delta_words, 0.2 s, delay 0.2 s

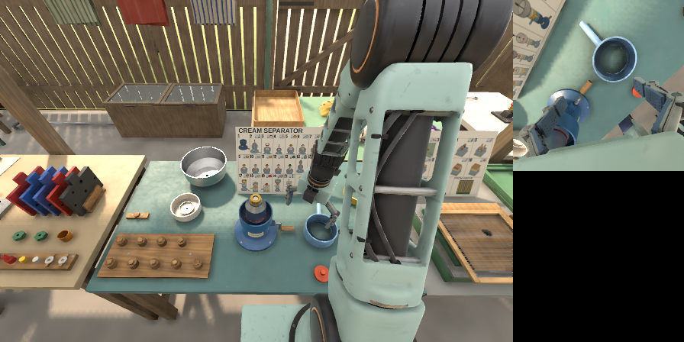R 177 637 395, 0 100 -1, 79 0 -61, 138. Base. Camera 766, 0 73 69, 100 0 0

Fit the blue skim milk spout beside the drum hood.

R right 59 down 56 near 3 tipaway 0 B500500500
